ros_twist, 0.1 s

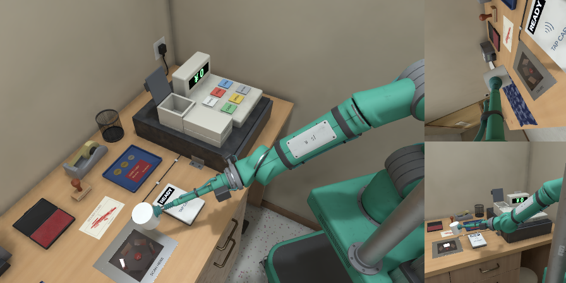R 166 686 135, -2 96 -26, -13 -26 -96, 0. Camera -235 646 815, 65 -18 -74, -28 -96 0

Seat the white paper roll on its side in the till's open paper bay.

twist: {linear: {x: 0.002, y: 0.010, z: -0.010}, angular: {x: 0.00, y: 0.00, z: 0.00}}
gripper: {position: 0.000}
